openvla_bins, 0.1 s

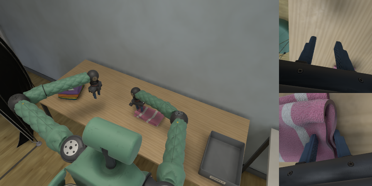R 4 153 1721, 17 77 62, -86 -19 47, 33. L -347 20 1537, -1 71 70, 48 -61 63, 38. Base. Camera 1332, 1 -72 -70

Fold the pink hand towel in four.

129 128 128 127 129 126 59 128 128 128 128 128 128 89 128 128 128
